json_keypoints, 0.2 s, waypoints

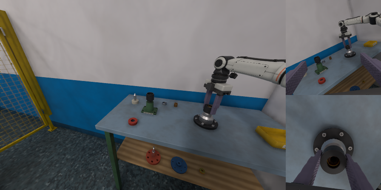R 483 -551 97, 0 0 -100, -96 28 0, 54. L 325 167 309, 37 -93 -7, -92 -36 -14, 128. Camera 158 -30 397, 87 -30 -40, -33 -95 0
{"right": {"points": [482.7, -551.1, 217.3, 518.3, -561.9, 97.4, 447.5, -541.0, 97.2]}, "left": {"points": [280.6, 278.0, 317.7, 256.7, 140.3, 298.8, 393.3, 193.4, 319.7]}}

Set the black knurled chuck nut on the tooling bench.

{"right": {"points": [482.5, -551.3, 220.1, 514.4, -546.7, 100.2, 451.4, -556.2, 100.0]}, "left": {"points": [280.0, 278.1, 317.6, 256.3, 140.4, 298.8, 392.8, 193.7, 319.7]}}
